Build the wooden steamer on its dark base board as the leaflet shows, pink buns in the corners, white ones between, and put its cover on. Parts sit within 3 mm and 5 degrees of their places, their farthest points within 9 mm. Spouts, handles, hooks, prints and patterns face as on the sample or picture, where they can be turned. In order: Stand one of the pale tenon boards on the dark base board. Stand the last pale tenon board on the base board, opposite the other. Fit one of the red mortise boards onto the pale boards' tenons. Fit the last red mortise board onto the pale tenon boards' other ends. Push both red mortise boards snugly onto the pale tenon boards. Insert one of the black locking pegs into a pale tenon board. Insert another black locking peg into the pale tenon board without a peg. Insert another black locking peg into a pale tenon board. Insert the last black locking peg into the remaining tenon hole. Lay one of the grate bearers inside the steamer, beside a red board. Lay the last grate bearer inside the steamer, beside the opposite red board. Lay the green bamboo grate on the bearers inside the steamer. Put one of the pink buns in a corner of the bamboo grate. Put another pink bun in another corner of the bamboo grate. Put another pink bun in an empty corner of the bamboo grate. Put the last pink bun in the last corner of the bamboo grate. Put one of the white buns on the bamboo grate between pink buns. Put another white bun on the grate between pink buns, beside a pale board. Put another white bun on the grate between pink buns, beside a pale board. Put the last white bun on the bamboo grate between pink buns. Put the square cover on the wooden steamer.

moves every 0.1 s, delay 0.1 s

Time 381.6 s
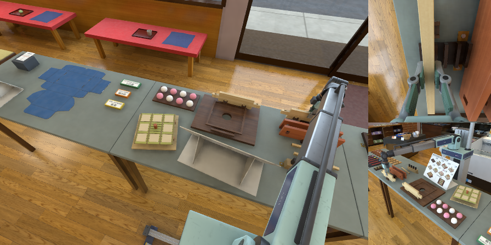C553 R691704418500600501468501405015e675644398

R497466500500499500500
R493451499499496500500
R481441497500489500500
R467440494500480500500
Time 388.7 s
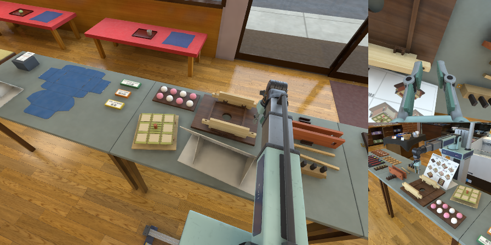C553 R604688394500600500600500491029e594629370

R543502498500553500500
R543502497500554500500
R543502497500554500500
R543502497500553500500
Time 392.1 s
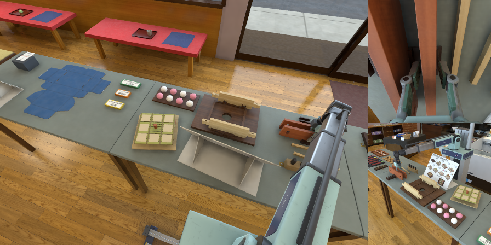C553 R679710383500600500468500405034e662649364

R500500500500500500466
hold
hold
hold
hold
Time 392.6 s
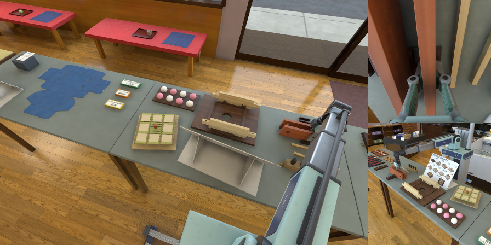C553 R679710383500600500468500405016e662649364

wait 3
R500494500
R499486500
R498470501
R495456502
R486445506500496500500
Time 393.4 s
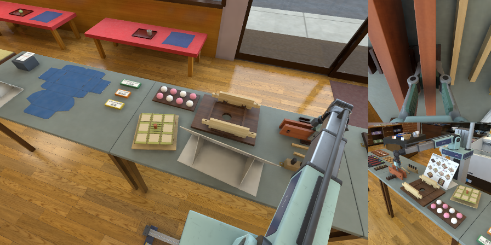C553 R678706383500600500468500405016e662646364

R475443510500491500500
R460451516500479500500
R450462520500468500500
R443476523500458500500
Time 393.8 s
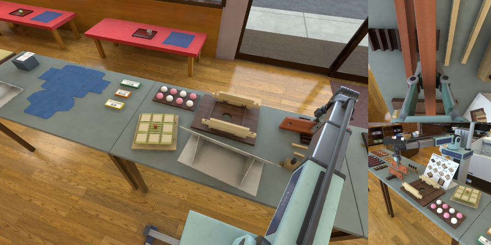C553 R672689385500600500476500403016e656631366

R440486524500454500500
R439493525500452500500
R439497526500452500500
R439499526500452500500
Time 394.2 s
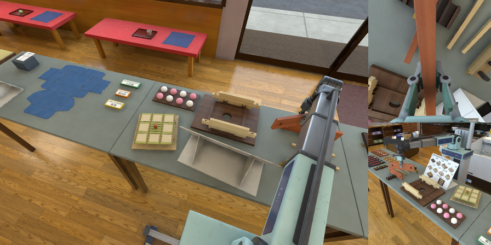C553 R653682393500600500525500403016e639625372

R439501526500452500500
R438505525500452501500
R439510525500453501500
R443520523500460501500
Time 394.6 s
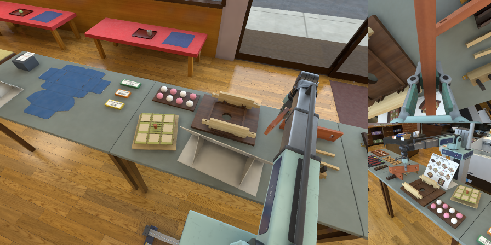C553 R633683402501600500571500430016e621625380

R451530520500469500500
R467541514500481500500
R482546508
R493541503
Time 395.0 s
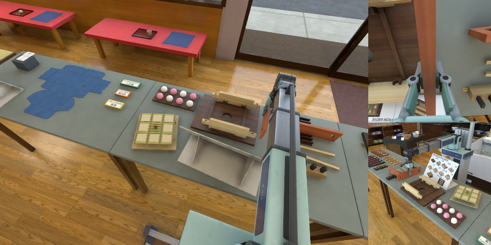C553 R617691409500600500593499462016e607633386

R498530501
R500517500
R500507500
hold
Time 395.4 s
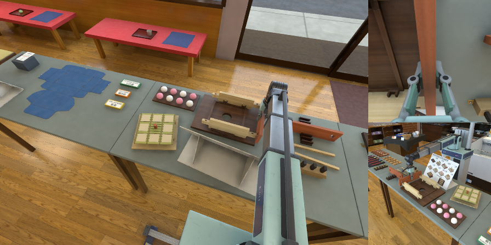C553 R615703410500600500594500465016e606643387

hold
hold
R500502499
R500505499
R500508499
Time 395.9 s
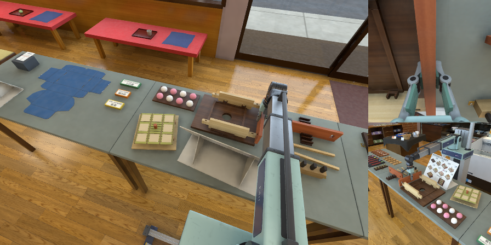C553 R615704410500600500594500465016e606643386

R500509500
R498507501
R496505502
R493502503
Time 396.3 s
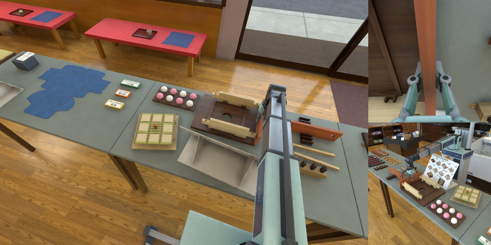C553 R615706410500600500594500465016e606646386

R491501503
R487501504
R484501505
R481501507
